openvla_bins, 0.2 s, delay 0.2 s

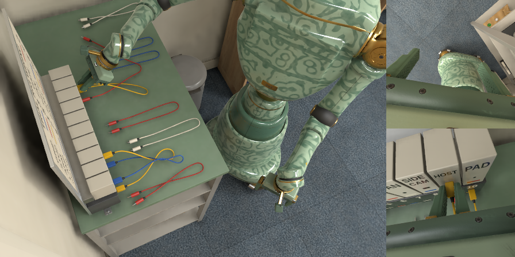R -380 -150 1234, -71 55 44, -41 -83 37, 15. L 289 242 1304, -8 44 90, -87 -47 16, 110. Base. Camera 2041, 8 -44 -89

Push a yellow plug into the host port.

128 128 128 128 128 128 69 128 128 128 128 128 128 255 128 128 128
